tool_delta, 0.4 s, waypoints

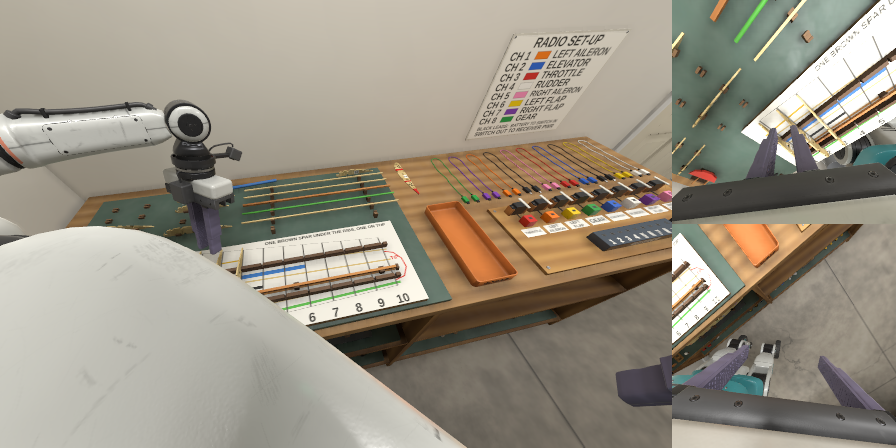R 314 235 -18, 0 100 0, 83 0 -56, 128. L -287 413 300, -14 94 -32, 91 -1 -41, 25. Base. Head 34 49. Camera 503, 0 75 66, 100 0 0

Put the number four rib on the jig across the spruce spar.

R500500500 L525437500517500547500 B500500500
